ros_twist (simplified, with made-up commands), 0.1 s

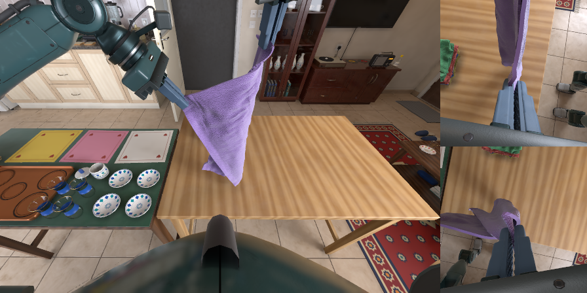R 489 -93 1351, 29 1 -96, 44 -89 13, 5. L 458 90 1232, 14 -56 -82, -99 -2 -16, 3. Base. Head 0 45. Camera 110 0 1429, 71 0 -71, 0 -100 0

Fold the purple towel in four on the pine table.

right_twist: {linear: {x: -0.011, y: -0.009, z: -0.017}, angular: {x: -0.18, y: 0.06, z: 0.58}}
right_gripper: {position: 0.000}
left_twist: {linear: {x: -0.005, y: 0.047, z: 0.042}, angular: {x: 0.20, y: -0.10, z: 0.04}}
left_gripper: {position: 0.000}
cmd_vel: {linear: {x: 0.000, y: 0.000}, angular: {z: 0.00}}
head: {pan: 0.00, tilt: 0.00}
